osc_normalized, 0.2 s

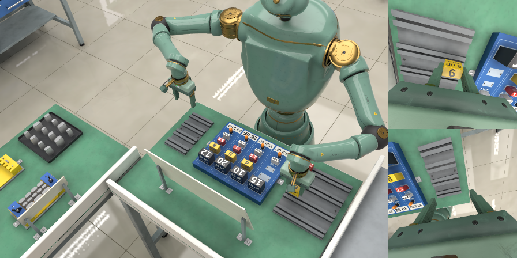R 396 -295 165, 0 0 -100, -6 -100 0, 80. L 502 274 75, 0 1 -100, -6 -100 -1, 41. Base. Camera 1229 506 1333, -47 -44 -76, -57 81 -12

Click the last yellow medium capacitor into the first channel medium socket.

[0.000, 0.000, 0.000, 0.000, 0.000, 0.000, -0.45, -0.029, -0.360, 0.024, 0.000, 0.000, 0.000, 0.44, 0.000, 0.000, 0.000]
